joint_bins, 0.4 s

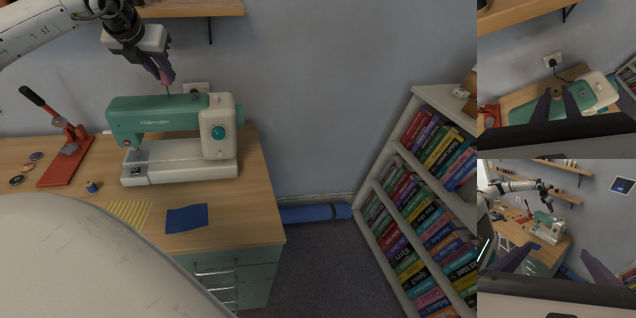R joints 61 36 -6 137 -81 91 13, 334 -65 482, 32 84 -44, 95 -31 9, 128. L joints 72 92 -56 102 -110 77 39, 483 594 325, 54 30 -79, 48 -87 0, 28. Torso joints 351. Camera 134 52 585, 57 46 -68, 63 -78 0

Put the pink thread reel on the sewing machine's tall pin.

128 128 128 128 128 128 128 255 124 130 125 130 127 122 131 0 128
